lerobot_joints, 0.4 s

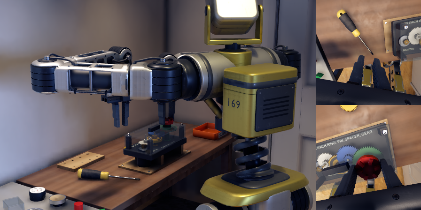R joints 86 25 -89 96 -94 89 -129, 442 -63 139, 0 1 -100, 34 -94 -1, 47. L joints 92 52 -87 125 -86 93 -107, 351 177 186, 0 0 -100, 0 -100 0, 18. Torso joints 378. Base. Camera -936 896 600, 81 -54 -24, -56 -83 0
{"right_j1.pos": 85.9, "right_j2.pos": 24.9, "right_j3.pos": -89.1, "right_j4.pos": 95.8, "right_j5.pos": -93.7, "right_j6.pos": 89.2, "right_j7.pos": -128.9, "right_grip.pos": 43, "left_j1.pos": 91.7, "left_j2.pos": 52.4, "left_j3.pos": -86.8, "left_j4.pos": 125.3, "left_j5.pos": -86.4, "left_j6.pos": 93.2, "left_j7.pos": -106.9, "left_grip.pos": 16, "t1.pos": 377.8, "forward.pos": 0.0, "left.pos": 0.0, "turn_left.pos": 0.0}

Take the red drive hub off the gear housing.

{"right_j1.pos": 88.7, "right_j2.pos": 24.7, "right_j3.pos": -87.2, "right_j4.pos": 94.2, "right_j5.pos": -90.8, "right_j6.pos": 92.5, "right_j7.pos": -122.4, "right_grip.pos": 33, "left_j1.pos": 91.7, "left_j2.pos": 52.3, "left_j3.pos": -86.8, "left_j4.pos": 125.3, "left_j5.pos": -86.5, "left_j6.pos": 93.1, "left_j7.pos": -106.9, "left_grip.pos": 16, "t1.pos": 378.2, "forward.pos": -0.1, "left.pos": 0.0, "turn_left.pos": 0.0}
